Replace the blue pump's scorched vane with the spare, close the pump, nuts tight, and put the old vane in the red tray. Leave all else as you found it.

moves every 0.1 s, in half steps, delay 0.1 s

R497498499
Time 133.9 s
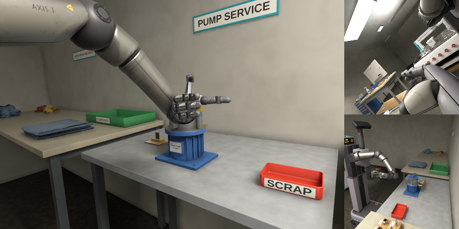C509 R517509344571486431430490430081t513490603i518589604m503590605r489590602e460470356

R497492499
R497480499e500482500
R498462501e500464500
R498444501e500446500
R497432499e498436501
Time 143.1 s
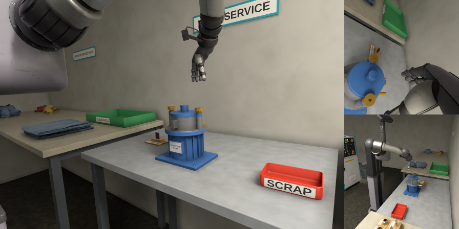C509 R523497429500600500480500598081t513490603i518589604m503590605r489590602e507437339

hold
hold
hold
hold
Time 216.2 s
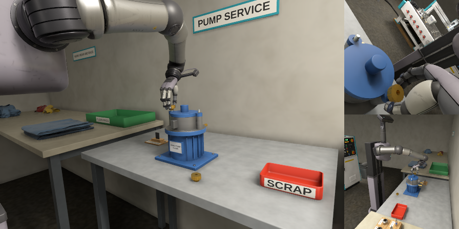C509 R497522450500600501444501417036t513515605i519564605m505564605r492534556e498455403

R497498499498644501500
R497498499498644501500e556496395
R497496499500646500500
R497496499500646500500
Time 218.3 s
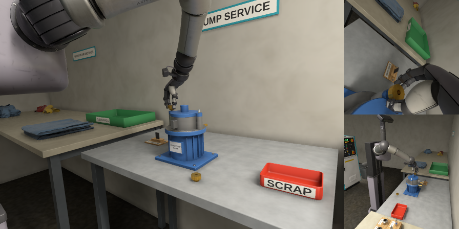C509 R498522449500600500450500587026t513520605i520558606m505559605r492534556e511442366

R497498499500488500500t502519494i498492497m499490497r500500497
R497498499500466500500
R496498501500438500500
R498498501500402500500t501517495i499491498r500500498
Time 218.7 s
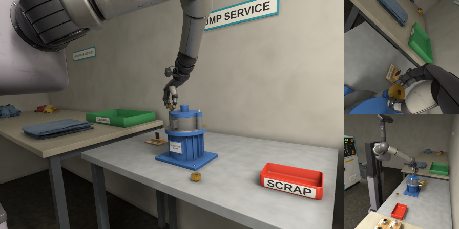C509 R498522449500600500444500583023t513522604i520558605m505558605r492534553e512444366

R496498501500372500500r500500498
R496496501500354500500t500518494i499490497m501491497r500500498
R496496499501346502500t500521493i499489497m501490497r500500498
R496496499501344502500t500523492i499488497m500489496r500500498
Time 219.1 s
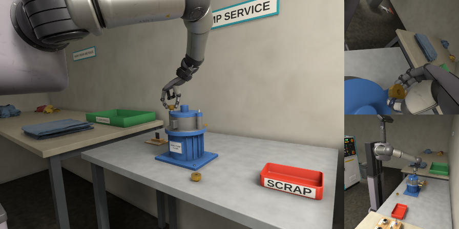C509 R498522450501600500403501522023t514522604i520558605m505557605r492534551e512453376

R495496497501344502500m500489496r500501498
R495496497498344501500r500501498
R495496497498344501500
R495496497497344499500
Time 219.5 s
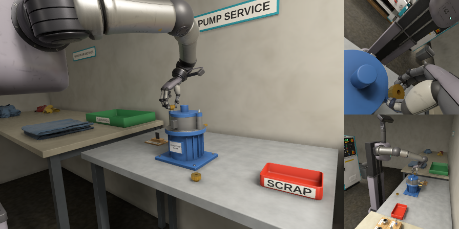C509 R498522450500600501421501438023t513522604i520557605m505557605r492535548e504457395

R495494497497344499500r500501499e457470548
R497494497499344498500e466450530
R497496497499344498500
R499496496499344498500
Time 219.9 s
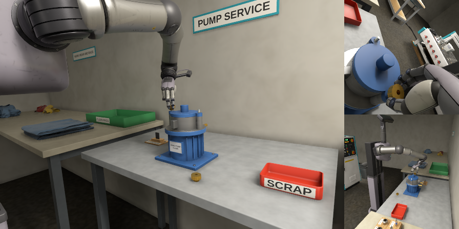C509 R498522450499600501498501400023t514522604i520557605m505556605r492536547e496454404

R499496496499344498500
R501496496499342498500
R501496496499342498500
R501496496499344498500
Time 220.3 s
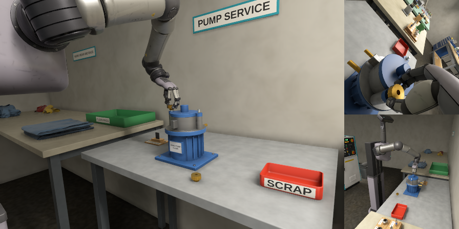C509 R497522450500600501577501436023t514522605i520557605m505556605r492536547e496445402

R501496497500344500500
R501496496498344501500
R501498496498344501500
R499498496500344500500
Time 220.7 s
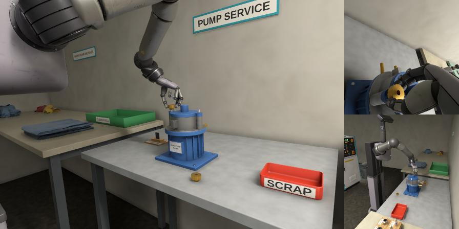C509 R497522450500600500598500520023t513522605i520556605m505556605r492536547e501437390

R499498498500346500500
R499498496502364499500
R499496498502390499500e515496432
R499496498503430501500
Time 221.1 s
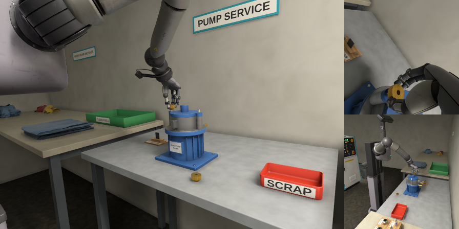C509 R497521450500600499558500581023t513522605i521556605m505556605r492536547e507435373

hold
hold
hold
Rt499524491r500501500
